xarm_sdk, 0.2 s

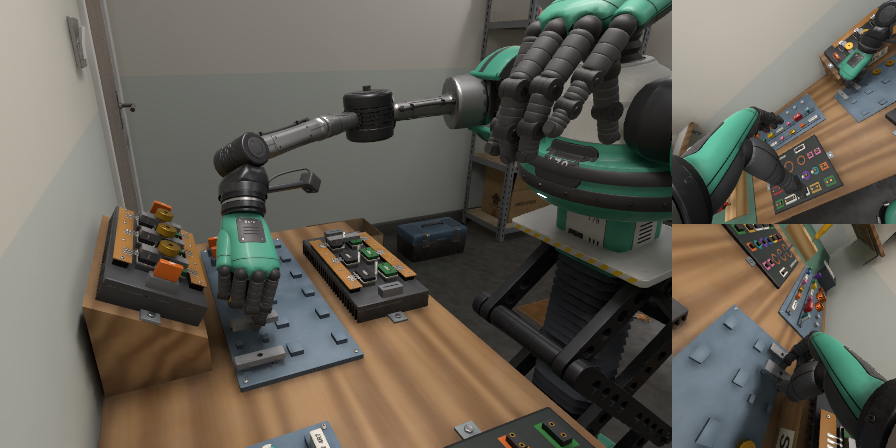R 645 -1 50, 18 1 -98, 1 100 1, 5, tips 15 32 124, 16 59 125, 7 44 66, -10 41 58, -22 41 53. L 432 243 319, 0 0 -100, -100 0 0, 96, tips 15 12 123, 21 -106 124, 4 -106 125, -13 -107 122, -28 -104 102. Base. Camera 736 500 387, -36 -85 -38, -92 39 0
right.set_servo_cartesian([645.1, -1.0, 50.2, 179.5, 10.1, 179.2])
right.set_gripper_position(41)
right.move_thumb(15.1, 31.9, 124.3)
right.move_index(16.0, 58.9, 125.2)
right.move_middle(6.7, 44.1, 66.0)
right.move_ring(-9.6, 41.1, 58.2)
right.move_little(-21.6, 41.0, 53.3)
left.set_servo_cartesian([432.1, 242.7, 319.0, 179.9, -0.1, -90.0])
left.set_gripper_position(850)
left.move_thumb(15.1, 12.0, 123.1)
left.move_index(21.1, -105.7, 124.2)
left.move_middle(4.0, -106.2, 125.3)
left.move_ring(-12.5, -106.9, 121.6)
left.move_little(-28.1, -104.4, 102.2)
base.move(0.0, 0.0, 0.0)

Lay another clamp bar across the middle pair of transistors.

right.set_servo_cartesian([614.8, -15.7, 83.9, 179.5, 10.1, 179.1])
right.set_gripper_position(0)
right.move_thumb(16.1, 42.9, 120.7)
right.move_index(17.6, 47.9, 121.3)
right.move_middle(6.7, 44.1, 64.3)
right.move_ring(-10.2, 41.8, 56.0)
right.move_little(-21.5, 41.7, 51.6)
left.set_servo_cartesian([431.5, 242.5, 319.0, 180.0, 0.0, -90.0])
